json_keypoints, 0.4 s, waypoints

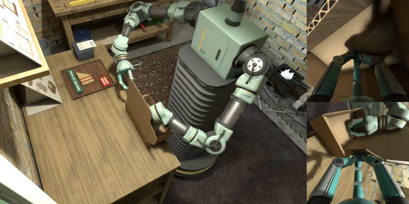R 451 -157 956, 17 86 -47, 70 23 68, 0, tips 0 -5 146, 5 4 146, -5 4 147. L 432 38 817, -1 -26 -96, 4 96 -26, 0, tips 0 3 145, 6 -5 146, -5 -5 147. Base. Camera 791 547 1860, -36 -49 -79, -86 51 7
{"right": {"points": [429.7, -260.5, 1013.0, 443.7, -159.1, 949.4, 457.7, -154.5, 963.0], "thumb": [0.0, -4.9, 146.1], "index": [4.9, 4.1, 145.9], "middle": [-5.3, 3.8, 146.9]}, "left": {"points": [432.7, 69.1, 932.8, 432.3, 47.3, 814.4, 431.4, 28.0, 819.6], "thumb": [0.0, 3.5, 145.2], "index": [5.8, -4.7, 146.5], "middle": [-4.8, -5.1, 146.6]}, "base": [0.0, 0.0, 0.000]}

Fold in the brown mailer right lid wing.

{"right": {"points": [408.2, -227.7, 1012.0, 422.8, -131.1, 937.5, 460.8, -123.7, 973.0], "thumb": [0.0, 18.0, 130.2], "index": [-23.0, -13.0, 121.0], "middle": [24.7, -14.3, 119.9]}, "left": {"points": [432.2, 68.8, 924.3, 431.9, 63.8, 801.5, 429.6, 12.5, 815.1], "thumb": [0.0, -18.5, 130.5], "index": [-23.6, 14.0, 121.1], "middle": [24.4, 13.8, 120.2]}, "base": [0.0, -0.1, 0.000]}
